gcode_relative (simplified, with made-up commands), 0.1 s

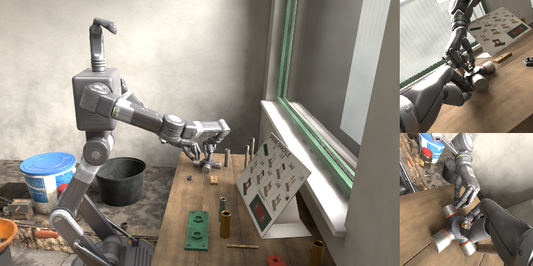R 510 6 60, 0 0 -100, -32 95 1, 4, tips 15 31 124, 16 56 127, 7 44 74, -10 40 66, -21 40 59. L 456 58 24, 43 -36 -83, -80 27 -53, 0, tips 14 -40 123, 23 -49 125, 6 -49 125, -10 -41 60, -21 -40 54. Base. Camera 295 -1535 739, 10 94 -33, 99 -10 3

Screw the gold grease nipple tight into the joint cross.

T1 G91 G1 X0.0 Y0.0 Z0.0 A0.0 B0.0 C0.0 S0.0
T1 M100 (thumb) 1.1 6.9 -4.1
T1 M100 (index) 1.6 -6.2 -4.9
